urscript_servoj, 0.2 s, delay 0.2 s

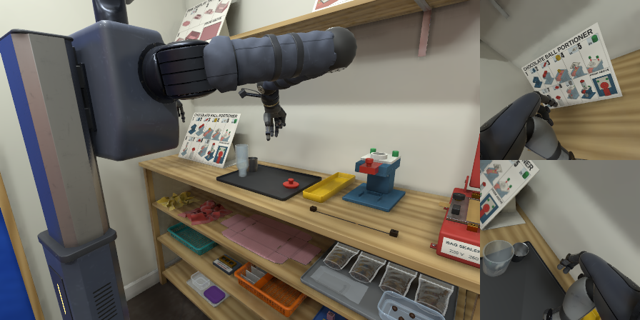R joints 100 43 -105 108 62 -58 61, 574 -131 193, 0 0 -100, 97 25 0, 75, tips 15 2 124, 24 91 125, 6 91 125, -10 40 66, -21 39 60. L joints 53 69 -39 130 54 -96 65, 470 318 249, 0 0 -100, -95 -31 -1, 72, tips 15 12 123, 15 -105 123, 6 -44 74, -10 -40 66, -21 -39 60. Torso joints 765. Base. Camera -290 -613 348, 77 58 -25, 59 -81 -4
servoj([1.7385, 0.7493, -1.8371, 1.8803, 1.0775, -1.0128, 1.0733]) # right
rq_move(56) # right
set_thumb([0.015, 0.002, 0.124]) # right
set_index([0.024, 0.091, 0.125]) # right
set_middle([0.006, 0.091, 0.125]) # right
set_ring([-0.010, 0.040, 0.066]) # right
set_little([-0.021, 0.039, 0.060]) # right
servoj([0.9209, 1.2024, -0.6847, 2.2724, 0.9447, -1.6835, 1.1388]) # left
rq_move(64) # left
set_thumb([0.015, 0.012, 0.123]) # left
set_index([0.015, -0.105, 0.123]) # left
set_middle([0.006, -0.044, 0.074]) # left
set_ring([-0.010, -0.040, 0.066]) # left
set_little([-0.021, -0.039, 0.060]) # left
set_torso([0.765])
set_base([0.000, 0.000, 0.0000])

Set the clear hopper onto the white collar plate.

servoj([1.7225, 0.5564, -1.8225, 1.8135, 1.1451, -0.9255, 0.9446]) # right
rq_move(57) # right
servoj([0.9219, 1.2017, -0.6846, 2.2728, 0.9453, -1.6849, 1.1392]) # left
rq_move(63) # left
set_thumb([0.015, 0.013, 0.122]) # left
set_middle([0.006, -0.044, 0.073]) # left
